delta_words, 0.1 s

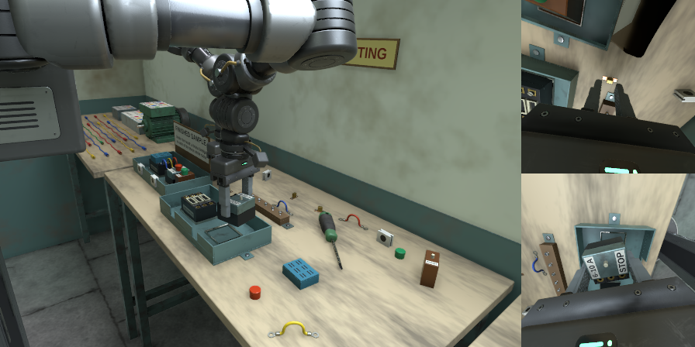R -48 356 706, 0 100 -1, -62 0 -78, 60. L -94 405 982, 0 100 0, 74 0 67, 24. Camera 1272, 1 36 93, 100 -2 0

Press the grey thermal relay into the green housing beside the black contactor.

R left 28 down 14 away 20 cw 13 close 10 L right 0
